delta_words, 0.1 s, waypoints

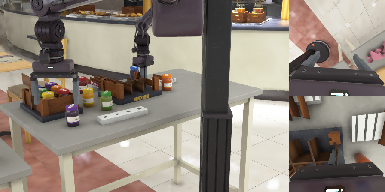R -15 516 2007, 0 100 -1, 79 1 62, 5. L -268 342 1088, 0 100 0, -99 0 10, 110. Base. Camera 586, -1 29 96, 100 2 0

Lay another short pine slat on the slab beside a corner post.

R down 16 tipaway 0 close 5 L right 1 tipaway 0 B500500500
